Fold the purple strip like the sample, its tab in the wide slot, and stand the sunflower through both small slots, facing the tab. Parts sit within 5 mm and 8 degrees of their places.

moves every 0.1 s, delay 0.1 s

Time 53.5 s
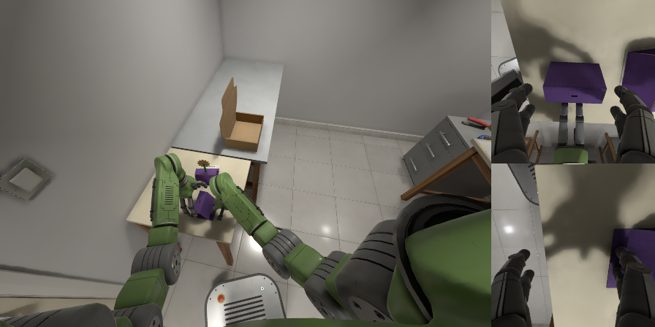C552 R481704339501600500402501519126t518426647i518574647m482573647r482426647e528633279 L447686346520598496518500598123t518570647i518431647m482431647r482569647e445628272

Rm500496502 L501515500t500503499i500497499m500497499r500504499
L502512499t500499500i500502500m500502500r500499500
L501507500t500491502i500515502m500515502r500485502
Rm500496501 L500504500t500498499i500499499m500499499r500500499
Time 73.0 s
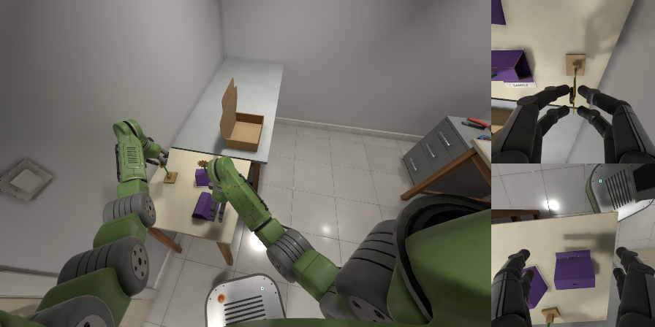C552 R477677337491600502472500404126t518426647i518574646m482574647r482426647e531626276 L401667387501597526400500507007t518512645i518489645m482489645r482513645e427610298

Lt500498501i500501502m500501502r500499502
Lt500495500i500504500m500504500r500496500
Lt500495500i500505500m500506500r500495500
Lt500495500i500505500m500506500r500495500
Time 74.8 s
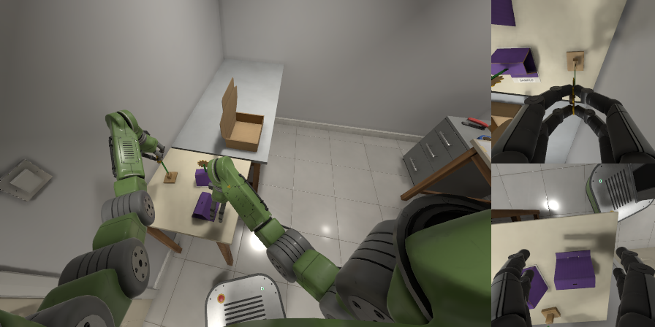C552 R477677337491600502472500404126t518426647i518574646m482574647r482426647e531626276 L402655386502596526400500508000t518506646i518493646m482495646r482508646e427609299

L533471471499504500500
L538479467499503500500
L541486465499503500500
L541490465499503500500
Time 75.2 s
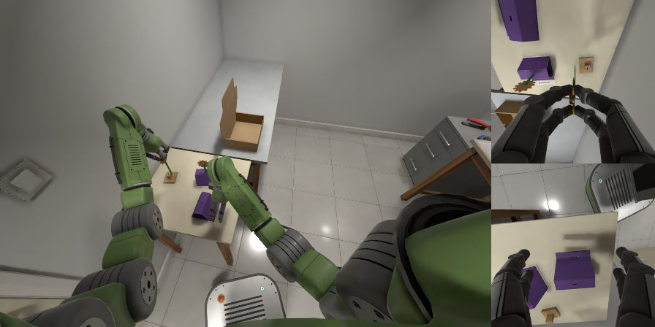C552 R477677337491600502472500404126t518426647i518574646m482574647r482426647e531626276 L415644375502596527401499512000t518506646i518493646m482495646r482508646e433614292

L542493464499503500500
L542496464499503500500
L542499464499504500500
L541502464
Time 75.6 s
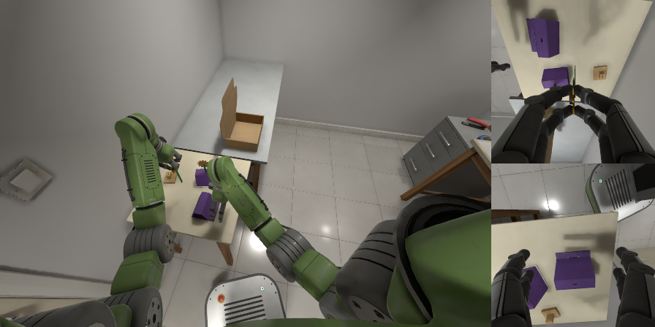C552 R477677338491600502472500404126t518426647i518574646m482574647r482426647e530626276 L433641359503596527401498517000t518506646i518493646m482495646r482508646e443622278

L540505465499503500500
L538508467499504500500
L532512472499504499500
L524514478499503499500
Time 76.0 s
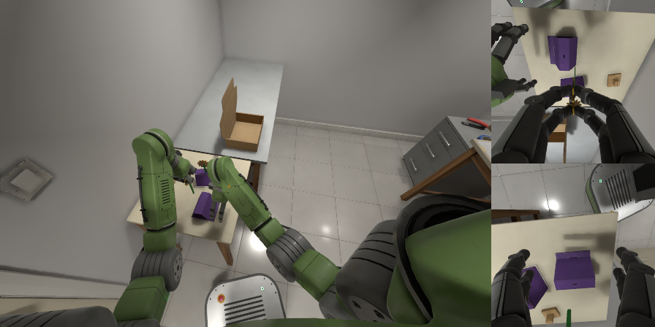C552 R477677338491600502472500404126t518426647i518574646m482574647r482426647e530626276 L447644348504596526402498521000t518506646i518493646m482495646r482508646e448625268

L515515486499503500500
L509513493
L504508497
hold
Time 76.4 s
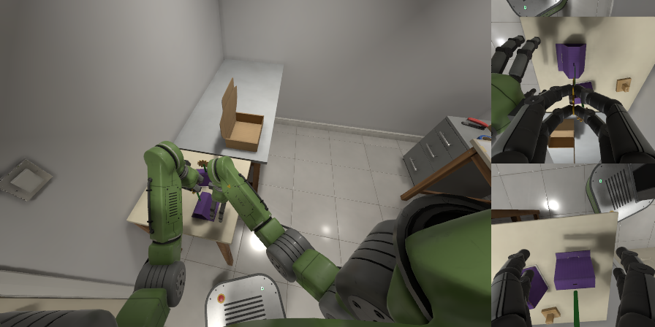C552 R477677338491600502472500404126t518426647i518574646m482574647r482426647e530626277 L452649343505597525403498524000t518506646i518493646m482495646r482508646e450629262

Le499492494
Le499492494
Re500501501 Le500494496
hold
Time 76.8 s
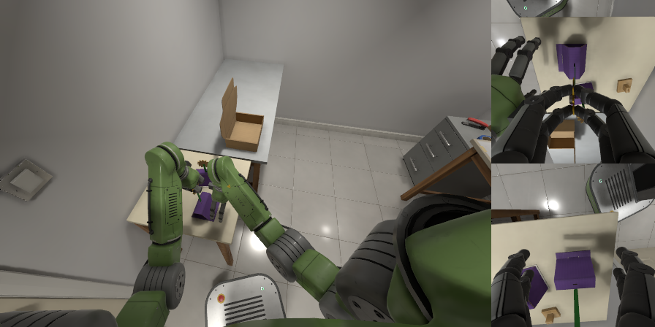C552 R477677338491600502472500404126t518426647i518574646m482574647r482426647e530626276 L452650343505597525403499524000t518506646i518493646m482495646r482508646e450628260

hold
L498504500500501498500
L497507501500502496500
L497506501
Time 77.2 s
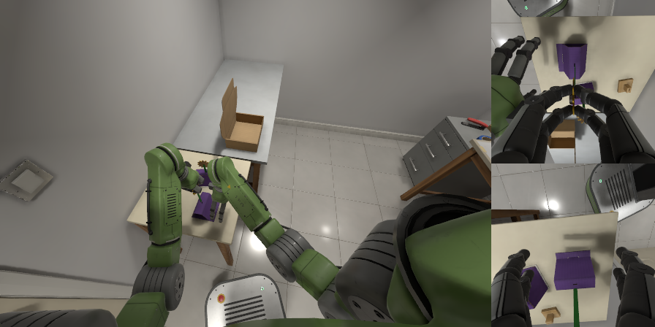C552 R477677338491600502472500404126t518426647i518574646m482574647r482426647e530626277 L452651343507597525403500525000t518506646i518493646m482495646r482508646e450628260

L499501500500500499500
hold
hold
hold
L501500498
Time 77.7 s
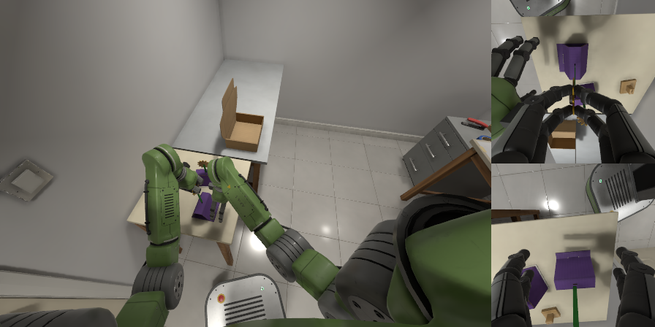C552 R477677338491600502472500404126t518426647i518574646m482574647r482426647e530626276 L451652343509597525403502525000t518506646i518493646m482495646r482508646e449629260

L501501499
L501502499
L501503499
L501504499500500501500
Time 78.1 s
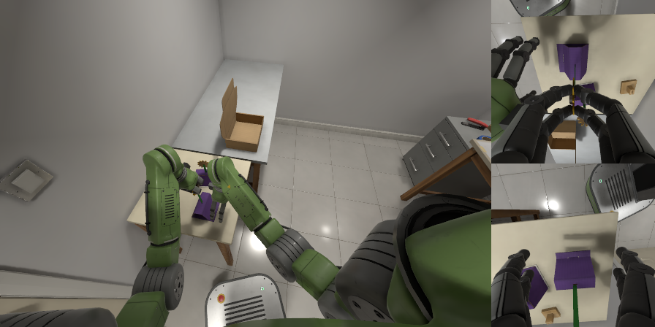C552 R477677338491600502472500404126t518426647i518574646m482574647r482426647e530626276 L452653343509597525403502525000t518506646i518493646m482495646r482508646e449630260

L500506499
L500510499
L500516499
L500520499
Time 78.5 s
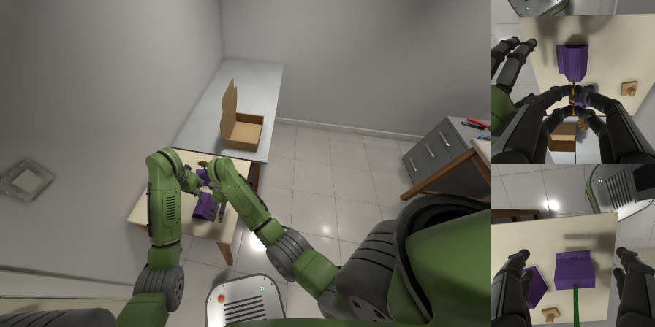C552 R477677338491600502472500404126t518426647i518574646m482574647r482426647e530626276 L451657343508597525403501525000t518506646i518493646m482495646r482508646e449631259

L500523499
L500523499
L500520499
L500515499
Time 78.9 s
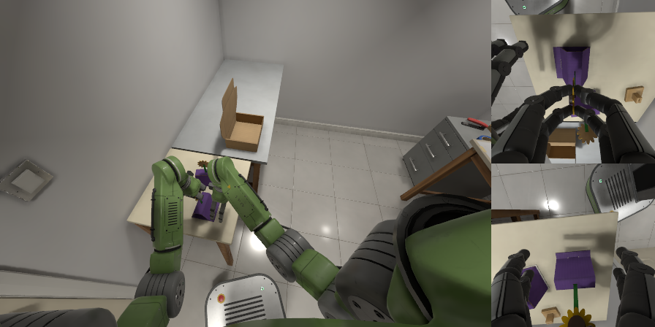C552 R477677338491600502472500404126t518426647i518574646m482574647r482426647e530626276 L451666343508597524403501525000t518506646i518493646m482495646r482508646e449634256

L501510499
L501507499
Re500495500 L501504499e500502500
L500503499
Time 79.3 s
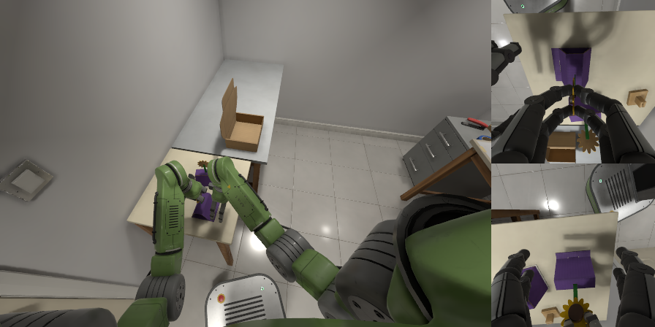C552 R477677338491600502472500404126t518426647i518574646m482574647r482426647e530626276 L451670343508597525403501525000t518506646i518493646m482495646r482508646e449635255

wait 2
Lt500491496i500512494m500511495r500489495
Lt500497499i500504499m500504499r500496499
Lt500501500i500499500m500499500r500501500
Lt500501500i500499500m500499500r500501500
Lt500502500i500498500m500498500r500502500
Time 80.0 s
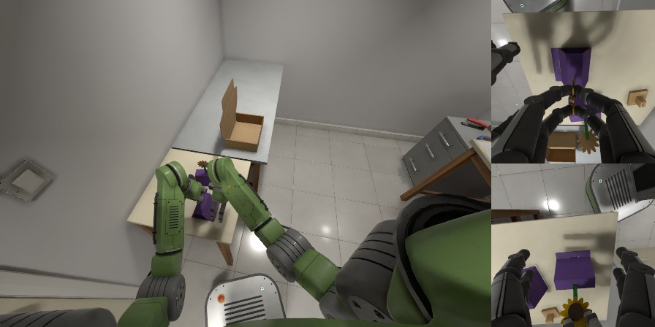C552 R477678338491600502472500404126t518426647i518574646m482574647r482426647e530625277 L451671343508597525403501525000t518508647i518492647m482493647r482509646e449636255

Lt500502500i500498500m500498500r500502500
Lt500506500i500495500m500493500r500506500
Li500495500
Lt500504500r500503500
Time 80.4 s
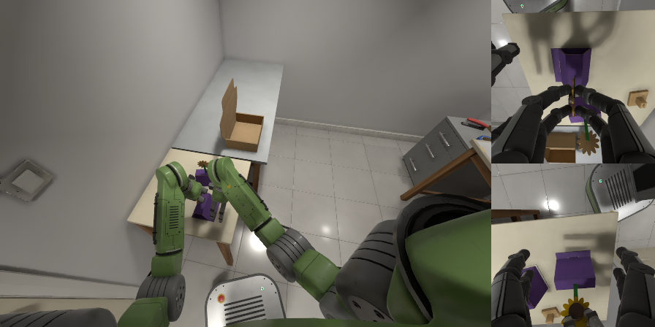C552 R477678338491600502472500404126t518426647i518574646m482574647r482426647e530625276 L451671343508597525403501525007t518512647i518488647m482489647r482513646e449636255

Lm500497500
L500498499t500502500i500497500m500497500r500501500
L500489497t500508500i500492500m500492500r500507500
L499478494t500511500i500489500m500489500r500510500
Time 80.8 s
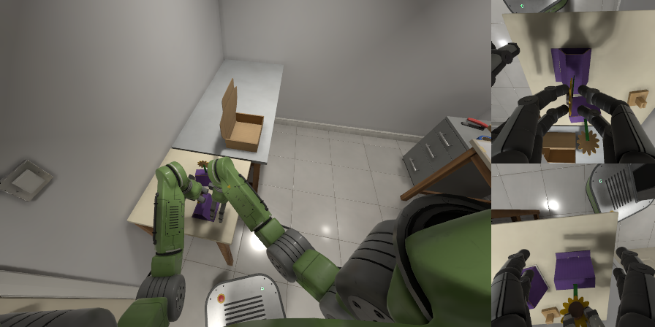C552 R477678338491600502472500404126t518426647i518574646m482574647r482426647e530625276 L451671343508597525403501525013t518515647i518485647m482485647r482515646e449636255

L499466493r500509500
L499460493
L499462495
L499471496
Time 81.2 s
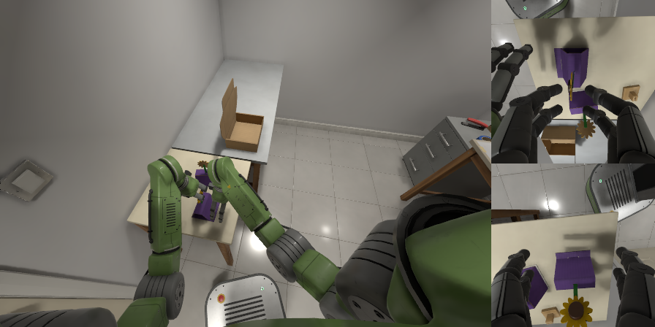C552 R477678338491600502472500404126t518426647i518574646m482574647r482426647e530625276 L451659341508597525403501525034t518525647i518475647m482475647r482525646e449633256

L500484498
hold
hold
hold
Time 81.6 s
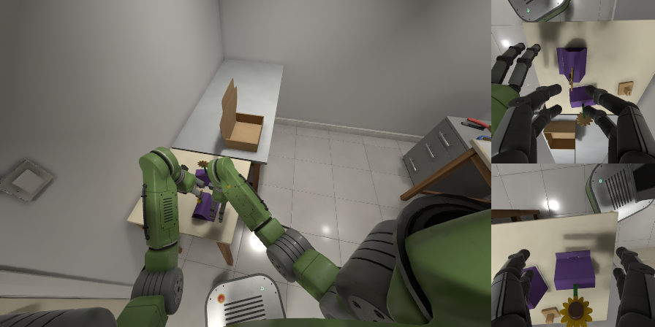C552 R477678338491600502472500404126t518426647i518574646m482574647r482426647e530625276 L450652340508597525403501525035t518526647i518475647m482474647r482525646e449630258

hold
L502507507
L503516515
L504525520
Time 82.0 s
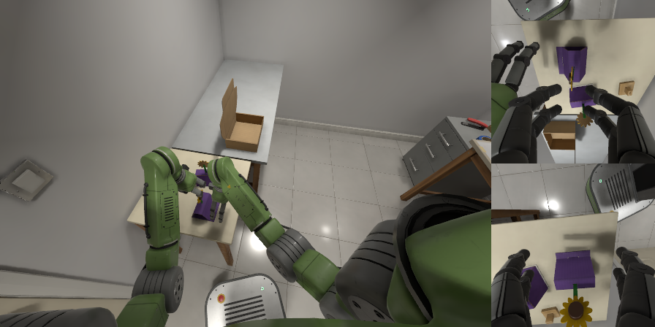C552 R477678338491600502472500404126t518426647i518574646m482574647r482426647e530625277 L451654342508597525403501525035t518526647i518475647m482474647r482525646e449630259

L504529519
L503532512
L501532504
L500528499
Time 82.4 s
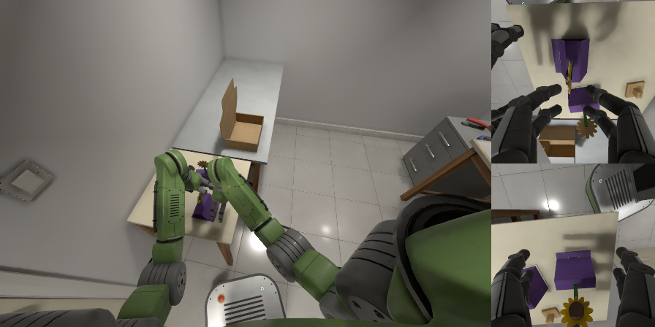C552 R477678338491600502472500404126t518426647i518574646m482574647r482426647e530625276 L452666348508597524403501525035t518526647i518475647m482474647r482525646e449633262

L500521498
L498511499
L495503501
L494500501500500500500
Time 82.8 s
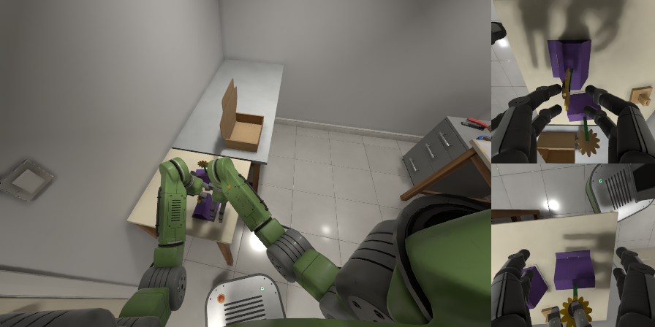C552 R477678338491600502472500404126t518426647i518574646m482574647r482426647e530625276 L451673349508597525403501525035t518526647i518475647m482474647r482525646e449636260

L495499501
hold
L500499499
L503499498
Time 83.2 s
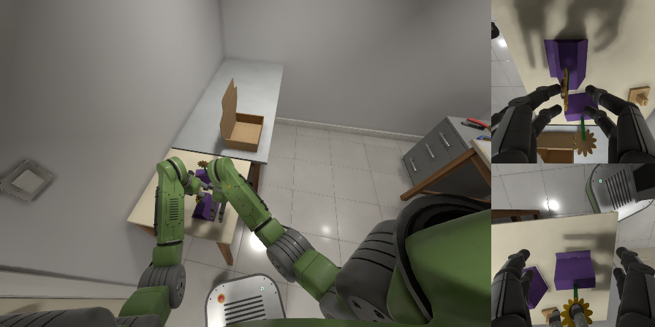C552 R477678338491600502472500404126t518426647i518574646m482574647r482426647e530625276 L449673349508597524403502525035t518526647i518474647m482474647r482525646e449635260

L504499498
L505499498
L506498498
L505490498
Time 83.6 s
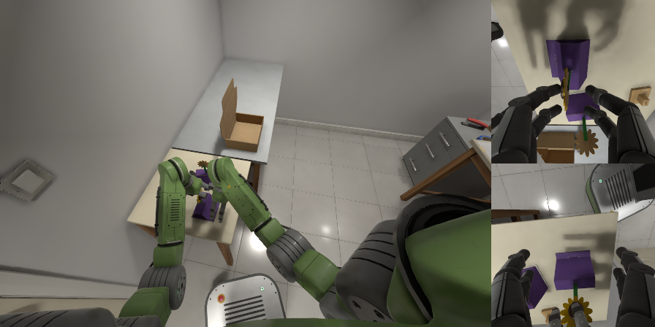C552 R477678338491600502472500404126t518426647i518574646m482574647r482426647e530625276 L451673349508597524403502525035t518526647i518474647m482474647r482525646e449635260

L503480498
L501470494
L500464488
L498462484
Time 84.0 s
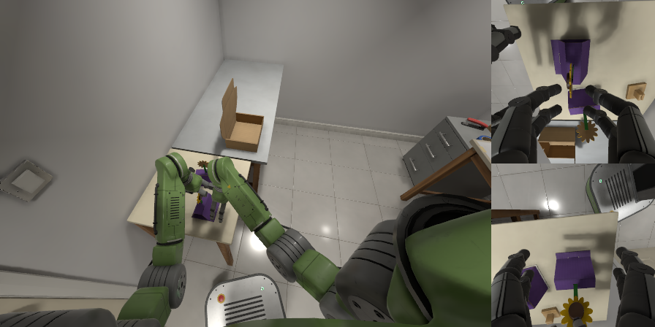C552 R477678338491600502472500404126t518426647i518574646m482574647r482426647e530625276 L452664347508597525403501525035t518526647i518474647m482474647r482525646e449634261

L497464482
L497470484
L498478487
L499488493
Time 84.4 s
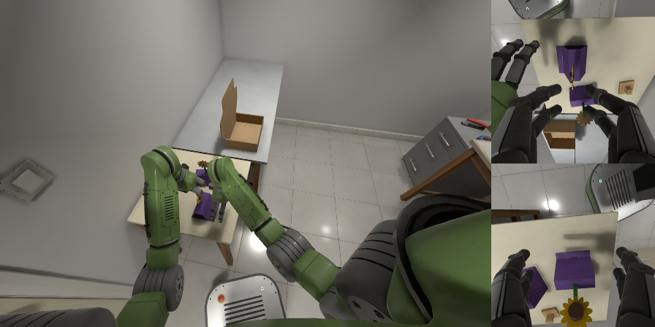C552 R477678338491600502472500404126t518426647i518574646m482574647r482426647e530625276 L451651341508597525403501525035t518526647i518474647m482474647r482525646e449630260

hold
hold
L501499499
hold
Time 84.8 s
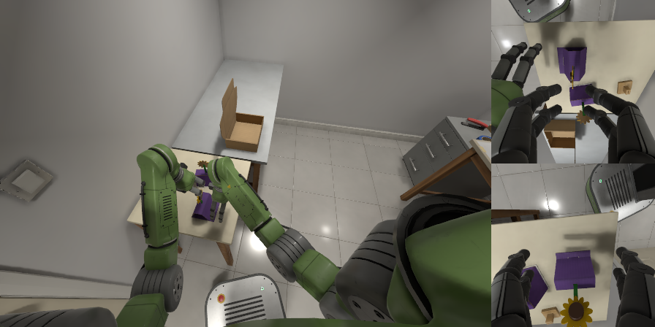C552 R477678338491600502472500404126t518426647i518574646m482574647r482426647e530625276 L450649340508597524403502525035t518526647i518474647m482474647r482525646e449629259

hold
hold
hold
hold
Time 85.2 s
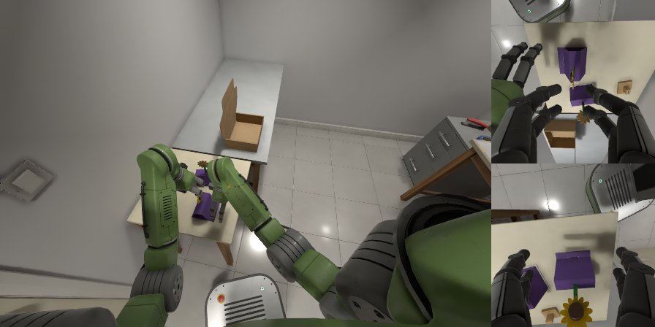C552 R477678338491600502472500404126t518426647i518574646m482574647r482426647e530625276 L450649340508597524403502525035t518526647i518474647m482474647r482525646e449629259

hold
hold
hold
hold
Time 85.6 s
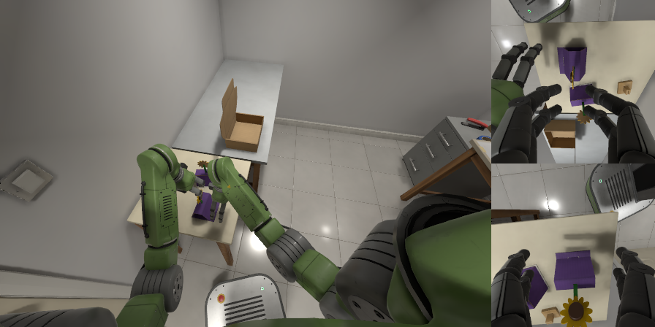C552 R477678338491600502472500404126t518426647i518574646m482574647r482426647e530625276 L450649340508597524403502525035t518526647i518474647m482474647r482525646e449629259

done
